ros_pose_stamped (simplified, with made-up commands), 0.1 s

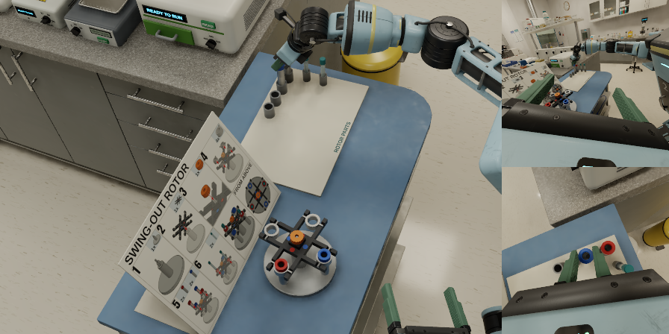R 628 -675 1023, 44 -32 -84, -59 -81 -1, 27. L 425 116 1226, 6 -100 -7, -93 -3 -37, 110. Base. Camera 616 591 2296, 7 -59 -81, -99 4 -11
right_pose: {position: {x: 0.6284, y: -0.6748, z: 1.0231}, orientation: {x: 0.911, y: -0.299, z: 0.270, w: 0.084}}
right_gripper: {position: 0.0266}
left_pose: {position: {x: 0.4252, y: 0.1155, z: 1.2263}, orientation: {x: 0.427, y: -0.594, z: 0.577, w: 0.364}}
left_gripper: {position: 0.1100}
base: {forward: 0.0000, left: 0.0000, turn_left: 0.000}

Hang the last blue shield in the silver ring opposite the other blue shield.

right_pose: {position: {x: 0.6289, y: -0.6662, z: 1.0692}, orientation: {x: 0.912, y: -0.296, z: 0.271, w: 0.083}}
right_gripper: {position: 0.0187}
left_pose: {position: {x: 0.4251, y: 0.1158, z: 1.2263}, orientation: {x: 0.427, y: -0.594, z: 0.577, w: 0.364}}
base: {forward: 0.0000, left: 0.0002, turn_left: 0.000}
